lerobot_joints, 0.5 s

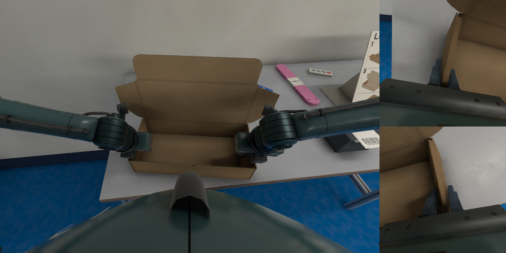R joints 95 47 -122 129 52 -66 98, 388 -175 38, 34 0 -94, -7 -100 -2, 23. L joints 91 44 -121 124 43 -63 94, 421 159 25, 44 -3 -90, -6 -100 0, 9. Torso joints 375. Base. Head 0 50. Camera 104 0 499, 65 0 -76, 0 -100 0
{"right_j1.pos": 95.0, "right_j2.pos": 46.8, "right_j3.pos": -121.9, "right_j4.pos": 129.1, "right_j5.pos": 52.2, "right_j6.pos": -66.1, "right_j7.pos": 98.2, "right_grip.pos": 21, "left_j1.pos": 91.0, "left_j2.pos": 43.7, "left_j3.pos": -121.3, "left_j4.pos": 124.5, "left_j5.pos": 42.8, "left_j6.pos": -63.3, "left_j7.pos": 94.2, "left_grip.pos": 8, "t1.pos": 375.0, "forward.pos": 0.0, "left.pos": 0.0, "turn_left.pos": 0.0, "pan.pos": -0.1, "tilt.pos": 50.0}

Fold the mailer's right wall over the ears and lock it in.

{"right_j1.pos": 92.0, "right_j2.pos": 48.3, "right_j3.pos": -123.8, "right_j4.pos": 130.8, "right_j5.pos": 40.7, "right_j6.pos": -67.3, "right_j7.pos": 103.0, "right_grip.pos": 8, "left_j1.pos": 89.5, "left_j2.pos": 43.1, "left_j3.pos": -121.8, "left_j4.pos": 123.1, "left_j5.pos": 41.9, "left_j6.pos": -62.6, "left_j7.pos": 94.9, "left_grip.pos": 0, "t1.pos": 373.7, "forward.pos": 0.2, "left.pos": 0.0, "turn_left.pos": 0.0, "pan.pos": -0.1, "tilt.pos": 50.0}
